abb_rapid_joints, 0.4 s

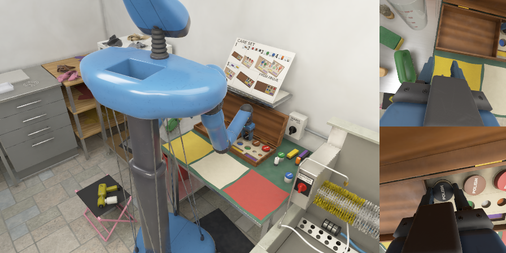R joints 1 18 89 -3 -97 14, 583 -231 900, 19 -6 -98, -27 -96 0, 49. L joints -13 -7 140 1 -99 -2, 442 129 1027, 54 -16 -83, -28 -96 0, 44. Torso joints 722. Base. Camera -844 -687 1949, 70 44 -56, 53 -85 0
T_ROB_R: MoveAbsJ [1.1,18.4,89.4,-2.7,-96.8,14.1], vmax, fine, tool0;
T_ROB_R: g_MoveTo 49.1;
T_ROB_L: MoveAbsJ [-13.3,-6.7,139.7,1.4,-99.0,-2.1], vmax, fine, tool0;
T_ROB_L: g_MoveTo 44.5;
Set_torso [721.9];
Set_base [0.0,0.0,0.0];

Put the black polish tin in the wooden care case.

T_ROB_R: MoveAbsJ [1.1,18.3,88.8,-2.7,-96.2,14.1], vmax, fine, tool0;
T_ROB_R: g_MoveTo 43.5;
Set_base [0.2,0.0,0.0];
